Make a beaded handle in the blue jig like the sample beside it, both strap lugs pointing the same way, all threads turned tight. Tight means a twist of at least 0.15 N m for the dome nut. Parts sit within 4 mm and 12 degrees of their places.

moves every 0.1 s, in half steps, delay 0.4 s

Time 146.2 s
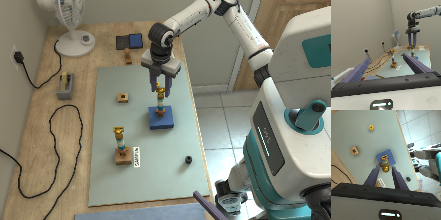C553 R499705426500600500589500454046e554640478 L510681308435507576576506564128e608728244

R510454500500496500500e511482495
R528440498501490506500e526482506
R549434497502484510500e539490518
R569442496501478512500e550500527
R579456496503474514500e549514532
R581468495504472516500e538528532
R577478494504474516500e531530528
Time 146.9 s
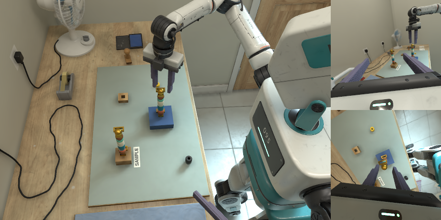C553 R505693425495600500592504461050e560637479 L510681308435507576576506564128e608728244

R559486497505480513500e523522519
R538492497505488511500e513518513
R522498497502492510500e509516510
R514500499502496510500e506514509
R506500501501498506500
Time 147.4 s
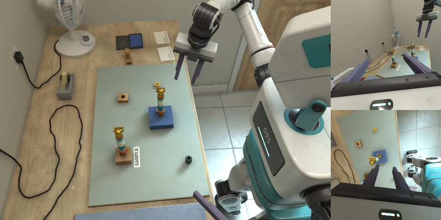C553 R524685424481598501597519482050e570643487 L510681308435507576576506564128e608728244

R502500500
hold
hold
hold
hold
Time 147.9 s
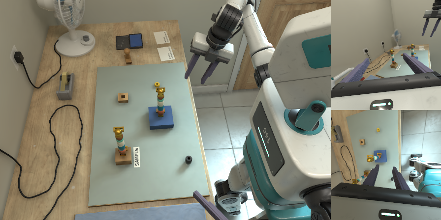C553 R529684424472596502595528488050e572645489 L510681308435507576576506564128e608728244

hold
hold
hold
hold
hold
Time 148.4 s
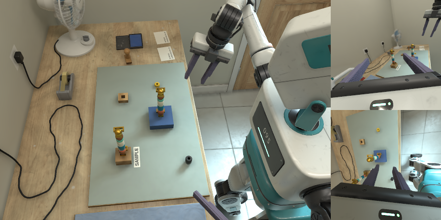C553 R529684424473596502595527488050e572645489 L510681308435507576576506564128e608728244

hold
hold
hold
hold
hold
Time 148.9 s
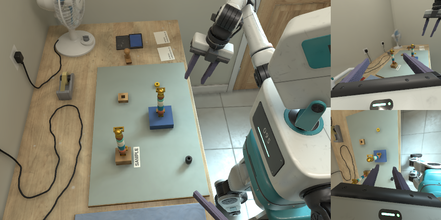C553 R529684424473596502595527488050e572645489 L510681308435507576576506564128e608728244

done
